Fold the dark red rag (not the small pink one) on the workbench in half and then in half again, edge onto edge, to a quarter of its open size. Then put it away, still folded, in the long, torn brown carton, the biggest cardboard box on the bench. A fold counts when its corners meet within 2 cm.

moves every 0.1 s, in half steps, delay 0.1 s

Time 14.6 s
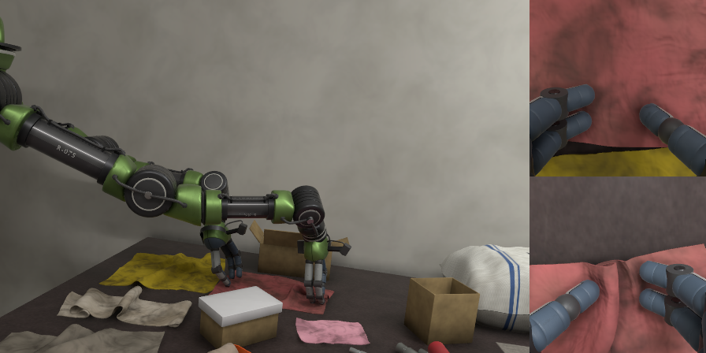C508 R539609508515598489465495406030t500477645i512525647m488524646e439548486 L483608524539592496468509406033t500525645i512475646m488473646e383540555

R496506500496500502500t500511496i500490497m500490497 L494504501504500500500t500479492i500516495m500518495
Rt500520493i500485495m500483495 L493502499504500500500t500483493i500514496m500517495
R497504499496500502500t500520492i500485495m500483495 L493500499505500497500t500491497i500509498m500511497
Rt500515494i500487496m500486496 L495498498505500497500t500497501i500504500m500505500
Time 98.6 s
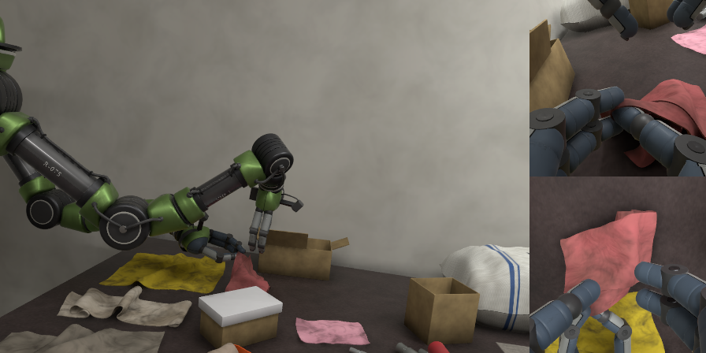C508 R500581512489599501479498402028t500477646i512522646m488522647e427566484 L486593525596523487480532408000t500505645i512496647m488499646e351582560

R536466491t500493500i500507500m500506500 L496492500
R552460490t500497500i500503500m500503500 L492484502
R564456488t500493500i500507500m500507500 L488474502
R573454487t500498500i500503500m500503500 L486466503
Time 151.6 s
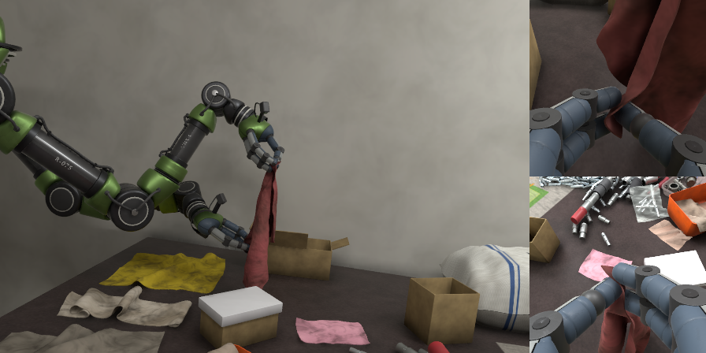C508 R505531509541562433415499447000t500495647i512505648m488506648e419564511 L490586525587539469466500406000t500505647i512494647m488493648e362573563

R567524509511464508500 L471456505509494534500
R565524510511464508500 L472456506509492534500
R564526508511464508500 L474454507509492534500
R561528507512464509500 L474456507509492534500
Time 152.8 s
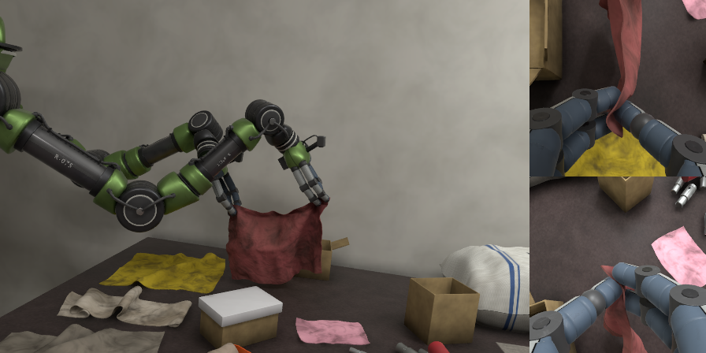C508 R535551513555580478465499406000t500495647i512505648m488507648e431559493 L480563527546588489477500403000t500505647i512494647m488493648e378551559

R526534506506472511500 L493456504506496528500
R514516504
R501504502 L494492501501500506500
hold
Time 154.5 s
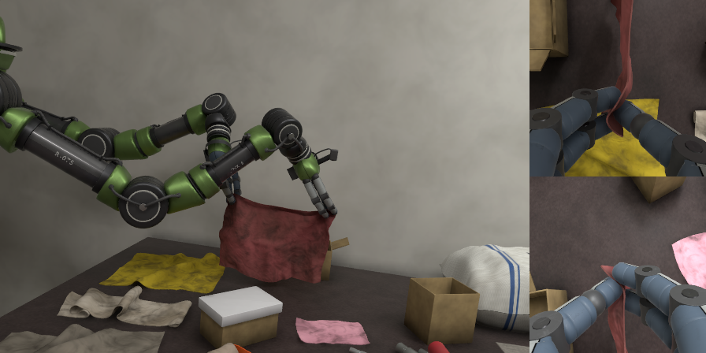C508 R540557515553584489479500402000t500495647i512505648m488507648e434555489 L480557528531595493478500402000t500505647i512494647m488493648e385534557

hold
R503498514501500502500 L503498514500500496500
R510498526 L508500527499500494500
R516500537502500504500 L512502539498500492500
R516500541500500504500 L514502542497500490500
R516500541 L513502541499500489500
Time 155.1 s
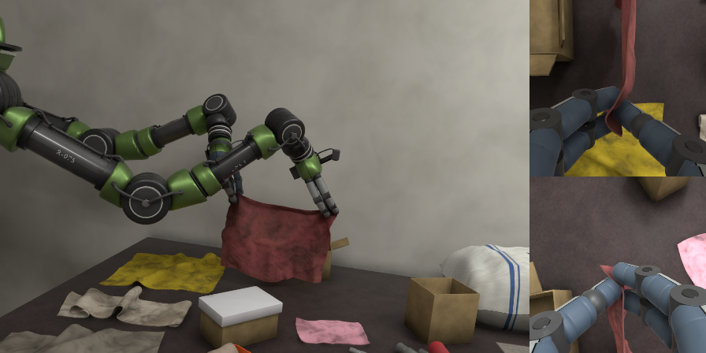C508 R542557518552585489479501402000t500495647i512505648m488507648e435553491 L481557531534594493479500402000t500505647i512494647m488493648e385535559

R516500541500500504500 L513502541499500489500
R515504535 L513504536500500491500
R513510527502500504500 L511510528500500491500
R508520514503500501500 L506520515
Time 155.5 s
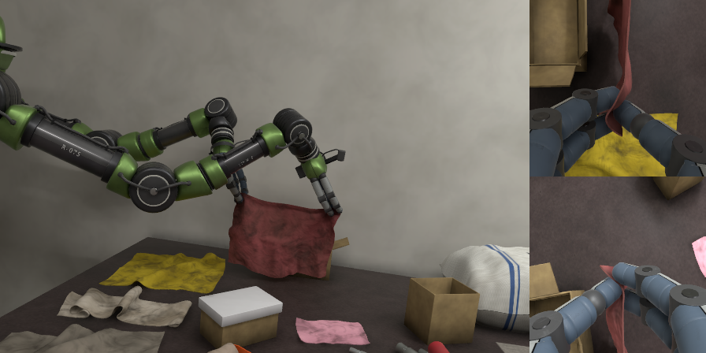C508 R545558525549586489479500402000t500495647i512505648m488507648e438547494 L484558538539592492479500402000t500505647i512494647m488493648e385536563

R503530501506500499500 L500530500504500495500
R496538484508500498500 L495538482507500496500
R493542470508500498500 L492542468508500498500
R489540456508500498500 L488542457508500498500
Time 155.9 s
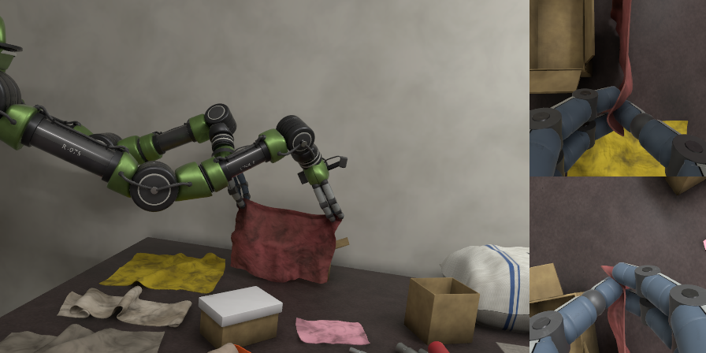C508 R546563526549587492479503402000t500495647i512505648m488507648e437548494 L486563539542591493478502402000t500505647i512494647m488493648e384539563

R486540446509500500500 L487542448508500498500
R486540441511500499500 L484540442510500497500
R485540440511500499500 L485540440511500499500
R486540441510500497500 L485540440511500499500
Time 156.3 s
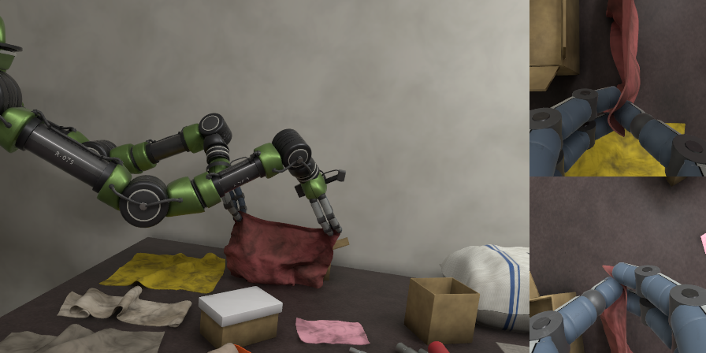C508 R544570518550587496479508403000t500495647i512505648m488507648e434556488 L484570531543590497478507403000t500505647i512494647m488493648e381544558

R488540441508500498500 L485540440508500498500
R486540441508500498500 L485542440508500498500
R486540441508500498500 L486540441508500498500
R485540440508500498500 L485540440508500498500
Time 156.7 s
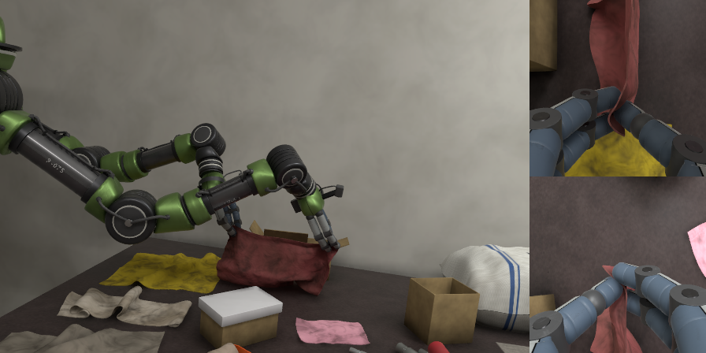C508 R542577508551586501479513403000t500495647i512505648m488507648e430563482 L482577521544590502479513403000t500505647i512494647m488493648e379548552

R487540439506500499500 L486540441508500498500
R488538441506500499500 L486538441506500499500
R488536445506500499500 L485536444506500499500
R487534448506500499500 L487534448506500499500
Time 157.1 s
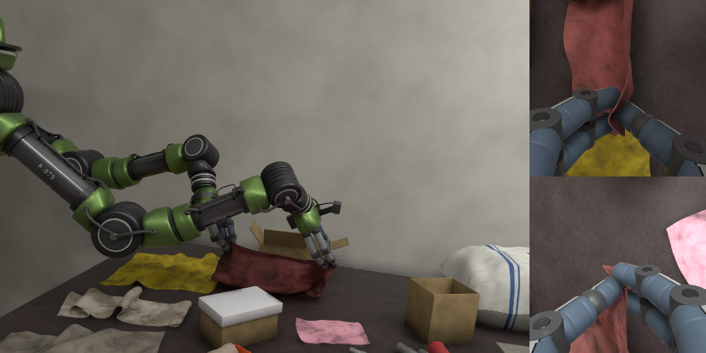C508 R540584498552585504479518404000t500495647i512505648m488507648e426568476 L480584511545589507479518404000t500505647i512494647m488493648e376550546

R488530449506500499500 L486532450505500497500
R488530454506500499500 L487530452505500497500
R489528456 L488528457
R493518470 L490520469
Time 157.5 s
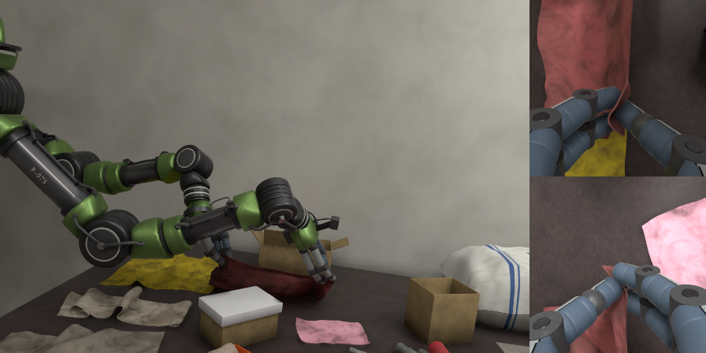C508 R538590489553585508479522405000t500495646i512505648m488507648e423572471 L478590502546588510479521405000t500505647i512494647m488493648e374551541

R495508482502500499500 L494508485502500499500
hold
hold
hold
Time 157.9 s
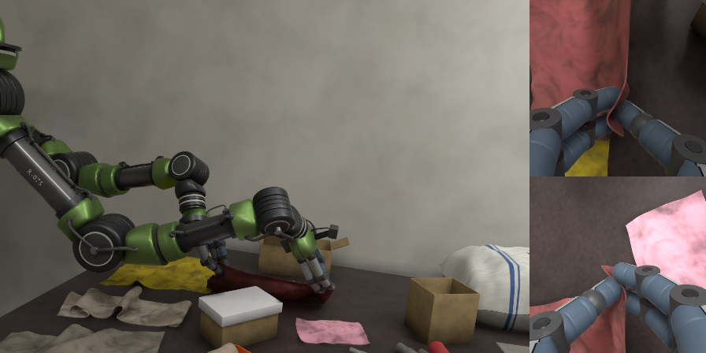C508 R538593485553584509479523405000t500495646i512505648m488507648e421573469 L477593498546588511479523405000t500505647i512494647m488493648e374551538

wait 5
R495498491 L496496502496500502500
R494498481503500501500 L496496502494500501500
R492500473504500500500 L496496502489500501500
R493500470 L496498502489500501500
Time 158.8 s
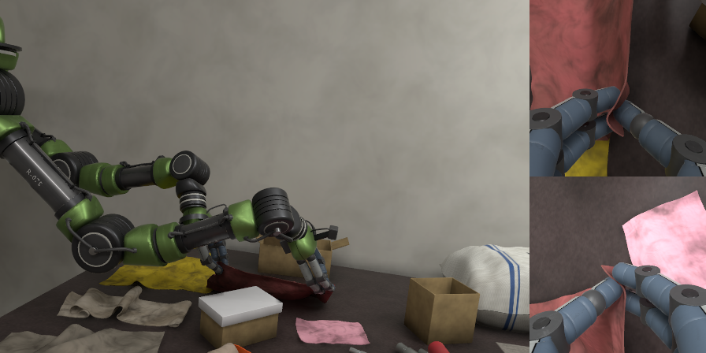C508 R537593483553584509479524405000t500495646i512505648m488507648e421573469 L477592498545589509479520404000t500505647i512494647m488493648e374550539

R493500470504500498500 L496498502489500501500
R492498473504500498500 L498498501489500501500
R493498479
hold
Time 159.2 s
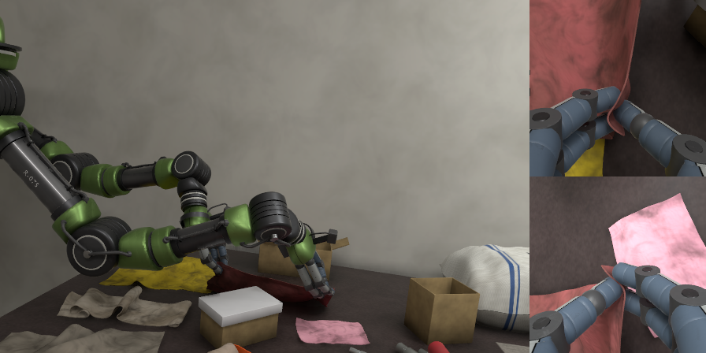C508 R536593479554584511480526406000t500495646i512505648m488507648e420574466 L477593498544590503479514403000t500505647i512494647m488493648e374551540

hold
hold
hold
R499506514496498505500 L495506503498500501500
R499514528492498507500 L493514504496500502500
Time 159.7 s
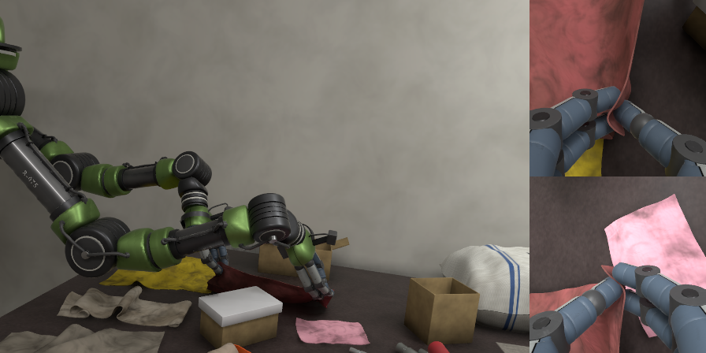C508 R536593478554584512480526406000t500495646i512505648m488507648e419574465 L477593498544590503479513403000t500505647i512494647m488493648e374551541

R502520540489498508500 L494522506495500503500
R502520545487500509500 L495522507495500503500
R501516547486500508500 L495520512493500504500
R501510552485500506500 L494514519489500504500
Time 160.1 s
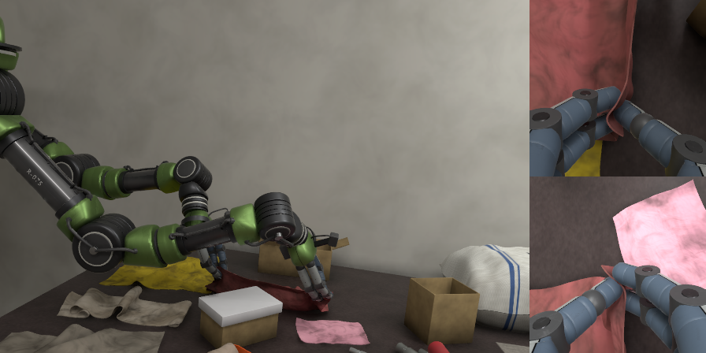C508 R536597484549587507479519404000t500495646i512505648m488507648e421573468 L476596499542591500479510403000t500505647i512494647m488493648e374552542

R501504556482498505500 L495508532486500503500
R504498562481500503500 L497502545483500502500
R503498564481500503500 L500502555481500503500
R504500566481500503500 L504502557480500504500
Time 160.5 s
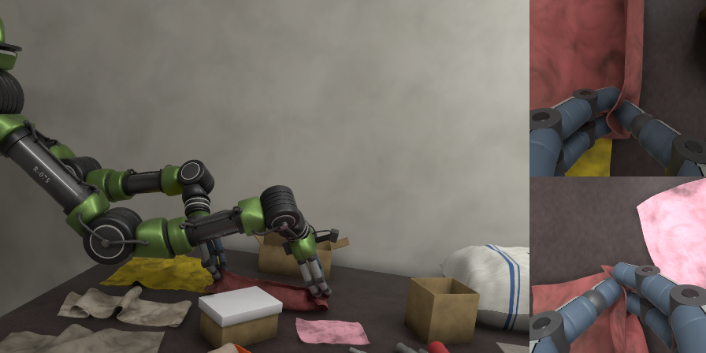C508 R538598493546589498479509403000t500495646i512505648m488507648e424571474 L476598504540591493479502402000t500505647i512494647m488493648e374555546

R503506564481500503500 L503508560478500505500
R504510562481500503500 L503512560477500504500
R501516556481500503500 L503516555477500504500
R500520550483500502500 L502520549479500503500
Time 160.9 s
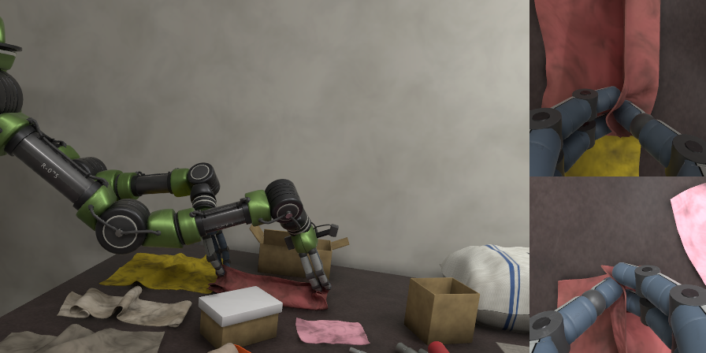C508 R539600503543589489479498402000t500495646i512505648m488507648e426567481 L477600514538591481479489403000t500505647i512494647m488493648e375556554

R501522543485500501500 L501524543481500503500
R501524536488500502500 L501526538483500502500
R501522531489500501500 L501524531488500502500
R500520525 L500522525489500501500
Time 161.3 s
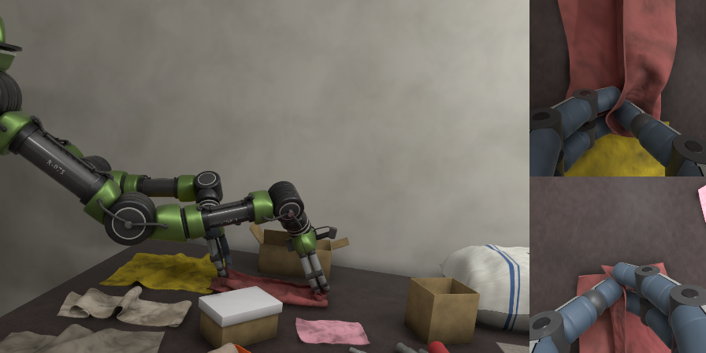C508 R540604510542589481479489403000t500495646i512505648m488507648e428564487 L478604521535589471479478405000t500505647i512494647m488493648e376555560

R500514516 L500514516
hold
hold
hold
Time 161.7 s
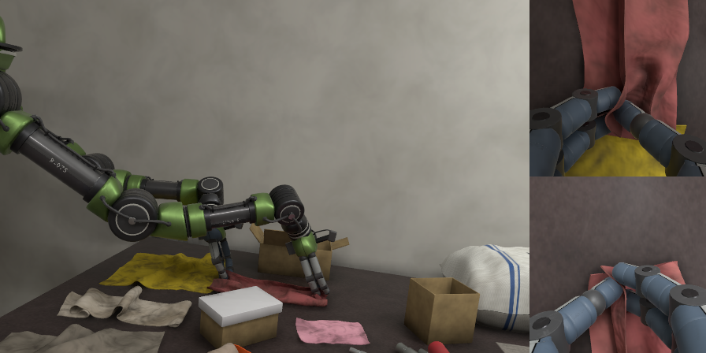C508 R540607513542589479479487403000t500495647i512505648m488507648e429563489 L479607523535588468479474406000t500505647i512494647m488493648e377554562

hold
hold
R498472496502500499500 L498472496506500499500
R500446491506500499500 L500446491512500498500
R501422486510500497500 L500422488519500497500
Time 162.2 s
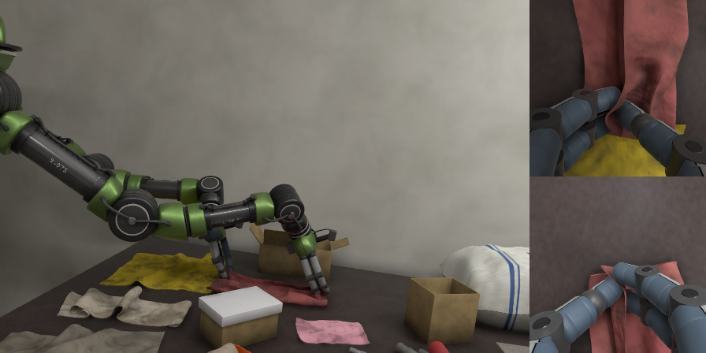C508 R540605513542589480479488403000t500495646i512505648m488506648e429563489 L479605523535589470479476405000t500505647i512494647m488493648e377554562

R501414481512500498500 L499414487520500496500
R501410481511500499500 L499408487519500497500
R500404479509500500500 L499404482517500498500
R500400479506500499500 L499400482514500497500
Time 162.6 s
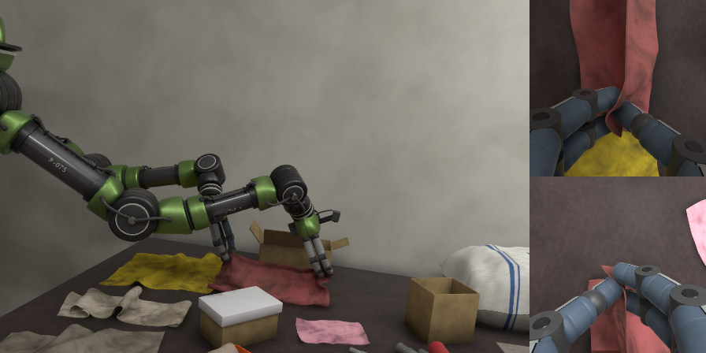C508 R541591510543589485479494402000t500495646i512505648m488507648e430562487 L480591521537591479479487403000t500505647i512494647m488493648e377554559

R496398477506500499500 L498398480514500497500
R496398477508500498500 L496400477514500497500
R496402472 L495404475514500497500
R495416466506500499500 L493416470511500499500
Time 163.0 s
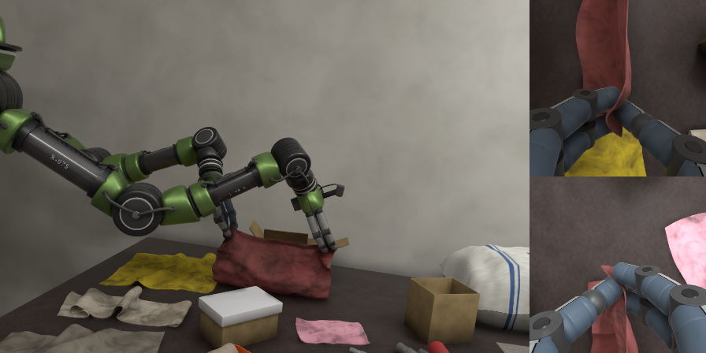C508 R541575506544589489479498402000t500495646i512505648m488507648e433558485 L480575518539591487478495402000t500505647i512494647m488493648e379549555

R492428461 L491428464509500500500
R490442453 L491442459
R490452448 L490452453502500499500
R488460445 L489460451
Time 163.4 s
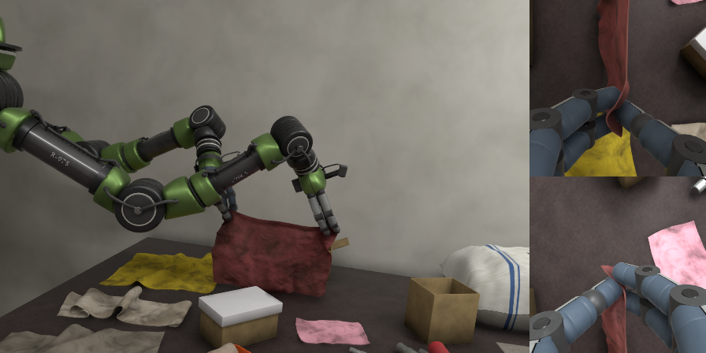C508 R540563499544589491479501402000t500495646i512505648m488507648e435555481 L479563512539592492478500402000t500505647i512494647m488493648e381543550

R488468445 L488468449
R489476447 L488476449
R489486451 L487486452
R489496456 L489496458
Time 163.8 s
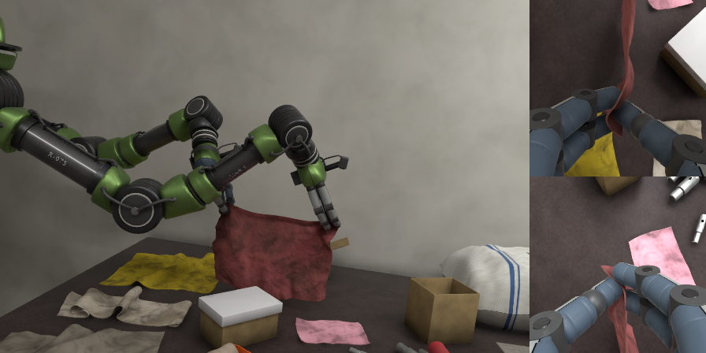C508 R538558490544589491479501402000t500495646i512505648m488507648e436554477 L477558503540591491478500402000t500505647i512494647m488493648e381540546

R490506465 L490506465
R494518481498500501500 L492518482
R497528499 L496530497497500499500
R501538518496500500500 L501540518496500500500
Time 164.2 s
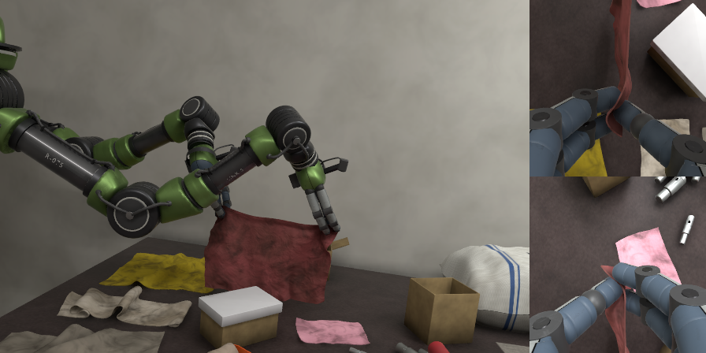C508 R537560485544589491479500402000t500495646i512505648m488507648e435556473 L476560498540591492478500402000t500505647i512494647m488493648e380540542

R502542533 L504542532
R505542547 L504542545
R508538555 L507542553497500499500
R508538560 L507540558
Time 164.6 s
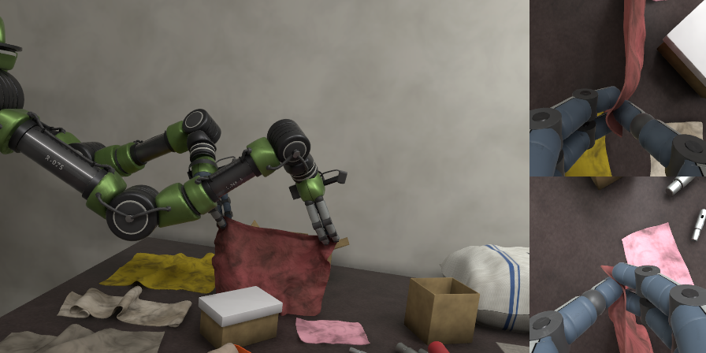C508 R538567490544589489479498402000t500495646i512505648m488507648e434558476 L477567503539591490478498402000t500505647i512494647m488493648e379544545

R509538561 L508538557498500501500
R509538561 L508538560498500501500
R510538563 L508538557
R507538562502500499500 L508540560499500498500
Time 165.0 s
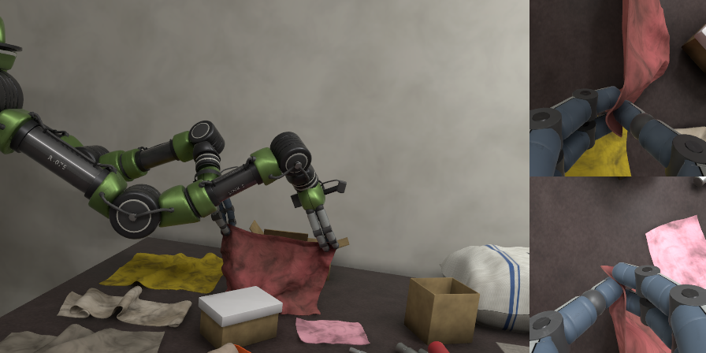C508 R540574500544589489479498402000t500495646i512505648m488507648e433559481 L479574513539591489478497402000t500505647i512494647m488493648e379547551

R507538562 L507538558500500496500
R507538562 L507540558
R509538561502500499500 L507538553502500495500
R508536560504500498500 L507538553
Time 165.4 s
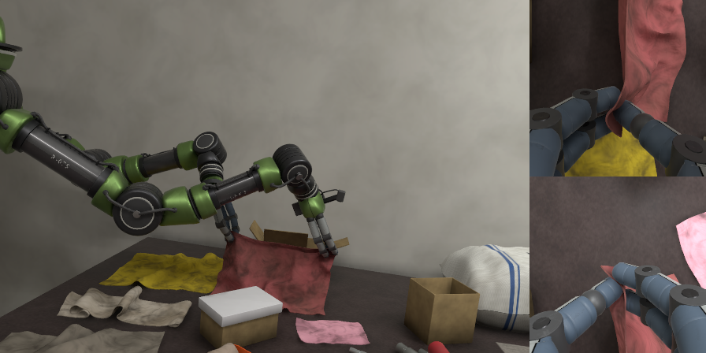C508 R542581511544589490479499402000t500495646i512505648m488507648e433558486 L481581522541591488478497402000t500505647i512494647m488493648e378550556

R508534557 L505538550503500496500
R507534553504500498500 L505536547504500495500
R506532552 L505534543504500495500
R505532543 L504532537504500495500
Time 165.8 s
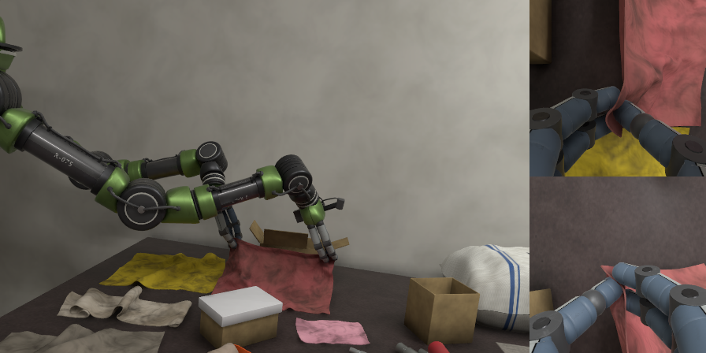C508 R544587520544589491479501402000t500495646i512505648m488507648e433557490 L483587531543590490478499402000t500505647i512494647m488493648e378552560

R503530535 L502530529504500498500
R500530512498500501500 L500530512500500504500
R495530491496500500500 L496530497496500509500
R492530473491500500500 L496530484493500513500
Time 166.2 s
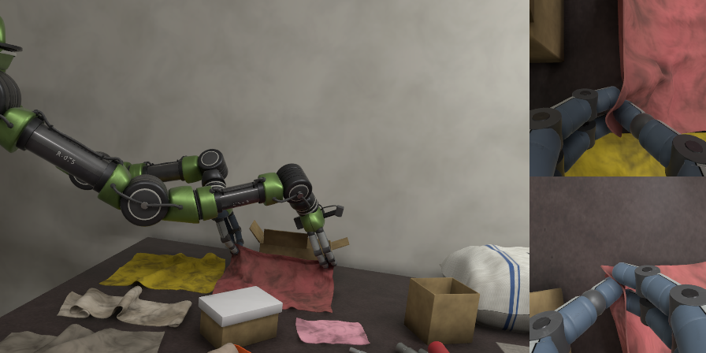C508 R545593525544589491479500402000t500495646i512505648m488507648e433555493 L484593535543590491478500402000t500505647i512494647m488493648e377553562

R491530466489500501500 L494528481492500514500
R493520474 L494520485
hold
hold
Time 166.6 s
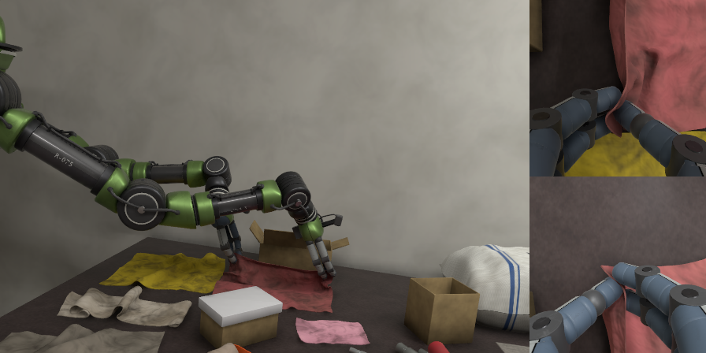C508 R544598520543589487479496402000t500495646i512505648m488507648e432557491 L483598532536592487478495402000t500505647i512494647m488493648e380547562

hold
hold
R492490490508496502500 L491494480509496500500
R487486477518492504500 L485492460517492498500
R487486464525490504500 L482492442523490496500
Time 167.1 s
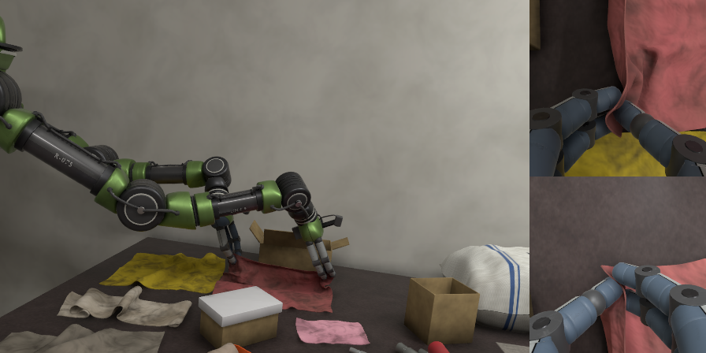C508 R544598520543590489480497402000t500495646i512505648m488507648e432557491 L483598531536593490479497402000t500505647i512494647m488493648e380547561

R485490456528490505500 L480496435526490497500
R486498450528490505500 L483502436527492499500
R488506445528490505500 L486510437527492499500
R490516444528492505500 L489514442527492499500
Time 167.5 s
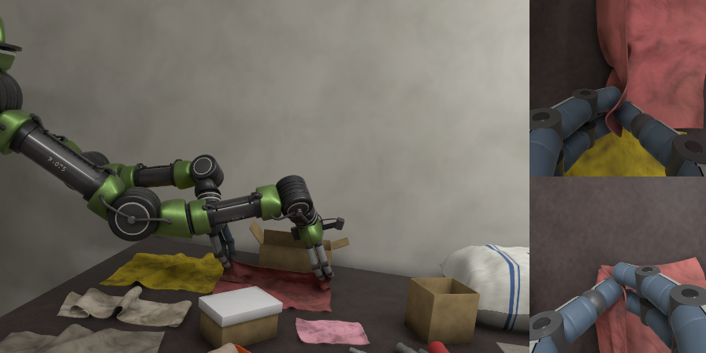C508 R542597513541591505485512402000t500495646i512505648m488507648e431561484 L480598521538592505485512402000t500505647i512494647m488493648e377552552

R491522446525494504500 L489518447527494499500
R492524452525494504500 L490522453525496500500
R493526458523494504500 L490526457523496501500
R494526464520496503500 L493526463519496501500
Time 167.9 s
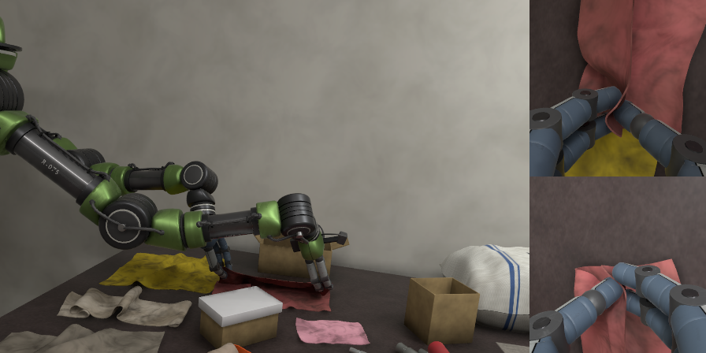C508 R540601504538590521489527404000t500495646i512505648m488507648e430563476 L479601512538590521488527404000t500505647i512494647m488493648e376549543

R494524469515498503500 L493526467515498499500
R494524473513498502500 L494524473512500498500
R494520476511498503500 L492522477511500499500
R494514485 L492514486
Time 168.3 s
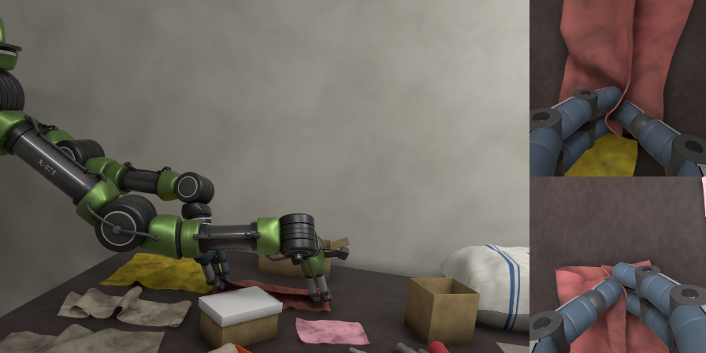C508 R540605499536588530490536407000t500495646i512505648m488507648e431562471 L478606507538588529489536407000t500505647i512494647m488493648e378542537

R495504491504500500500
hold
hold
hold
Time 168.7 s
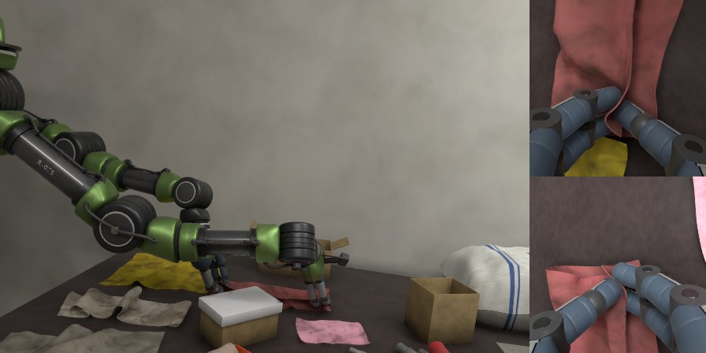C508 R539607498536587532490538408000t500495646i512505648m488507648e431562469 L478608505538587531490538408000t500505647i512494647m488493648e379537535

R498498501
hold
L492496502
hold
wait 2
